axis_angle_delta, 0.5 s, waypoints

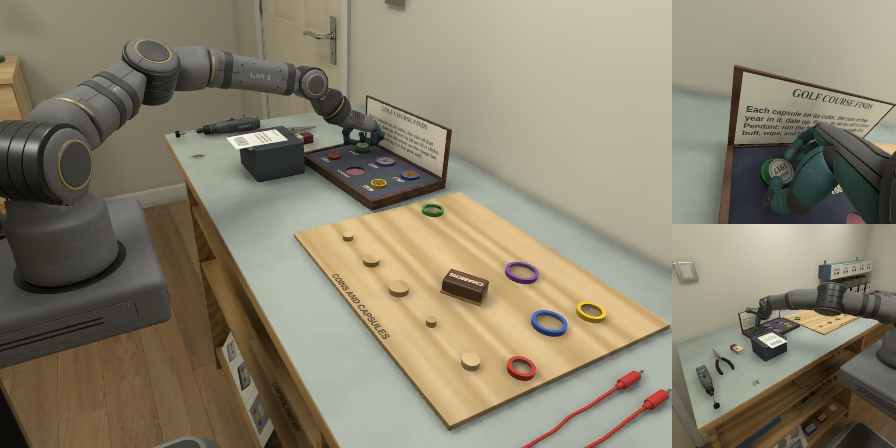R 677 246 33, 23 35 -91, 84 -55 0, 15, tips 14 20 91, 14 57 92, 5 37 57. Base. Camera 145 -716 456, 37 78 -50, 90 -43 0

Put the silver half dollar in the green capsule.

position: 0.4 0.4 -0.9; rotation: 0.93 0.19 0.31 0.1; gripper: 1.2; thumb: 0.0 0.2 -0.1; index: 0.0 -0.3 -0.1; middle: 0.0 0.0 0.0
base: 0.0 0.0 0.0
